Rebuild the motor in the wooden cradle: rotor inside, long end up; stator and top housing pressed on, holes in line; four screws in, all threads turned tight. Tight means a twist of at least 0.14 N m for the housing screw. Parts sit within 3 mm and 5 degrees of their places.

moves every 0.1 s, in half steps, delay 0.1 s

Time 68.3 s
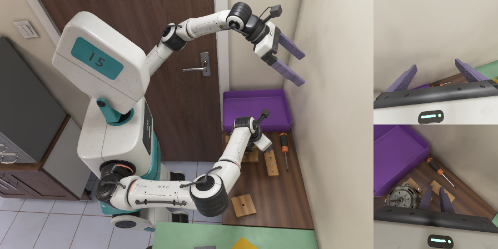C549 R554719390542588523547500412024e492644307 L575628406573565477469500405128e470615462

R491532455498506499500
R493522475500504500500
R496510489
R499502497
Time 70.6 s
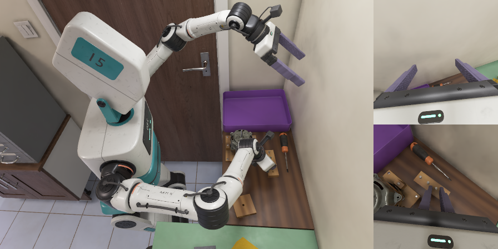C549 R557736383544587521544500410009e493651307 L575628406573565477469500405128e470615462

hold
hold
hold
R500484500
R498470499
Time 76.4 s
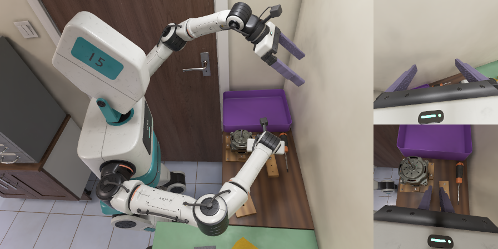C549 R551721391506587548599501487024e494658308 L575628406573565477470500405128e470615462

R541512485499474497500
R529510488498482499500
R517506492498490499500
R508504497501496498500
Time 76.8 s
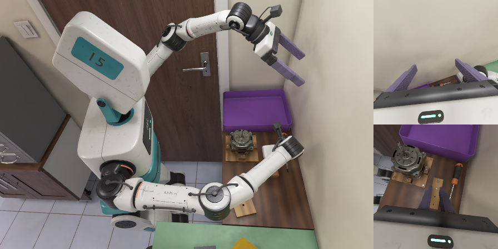C549 R558724389497588548600501505024e496662318 L575628406573565477470500405128e470615462

hold
hold
hold
hold
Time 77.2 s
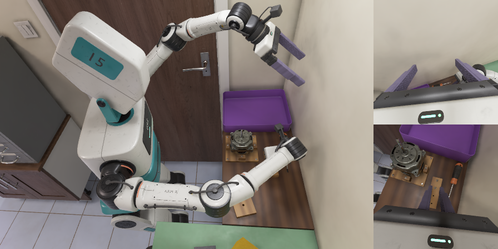C549 R559724388498587548600500505024e496662317 L575628406573565477469500405128e470615462

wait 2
R501514507500498500500
R500528515
R498534519
R499532517
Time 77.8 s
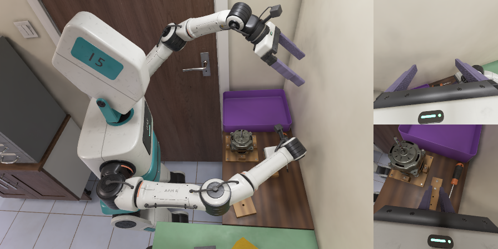C549 R559728390497587548600500506024e496665320 L575628406573565477469500405128e470615462

R499530517
R501524513
R501514507
hold
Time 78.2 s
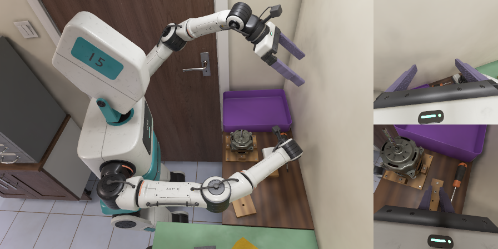C549 R559734394497587548600500506024e496667323 L575628406573565477469500405128e470615462

hold
R500500500500500500476
hold
hold
hold
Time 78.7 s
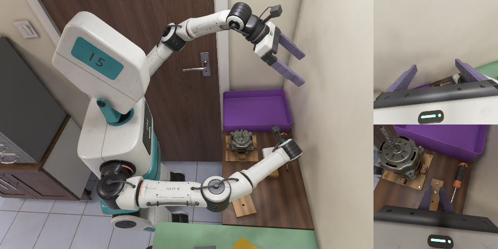C549 R559734394497587548600500506011e496667323 L575628406573565477469500405128e470615462

hold
hold
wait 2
R500484500
R499468502
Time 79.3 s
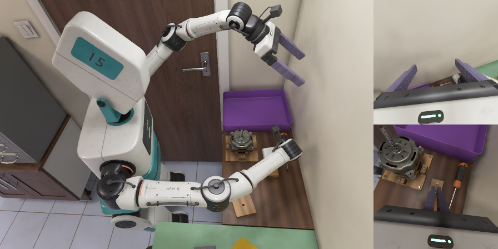C549 R559733394497587548600500506008e496667323 L575628406573565477469500405128e470615462

R494460508500498500500
R489462521500494500500
R479460545499486502500
R467458566499482502500
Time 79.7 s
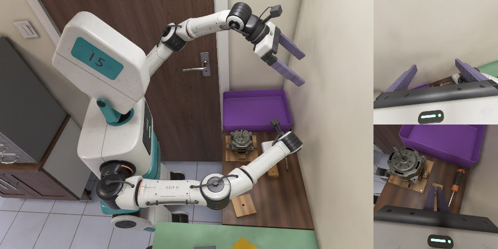C549 R556724399494587548599500512008e496662326 L575628406573565477469500405128e470615462

R460454579500478500500
R456450581500476500500
R454450583500476500500
R449454578500474500500
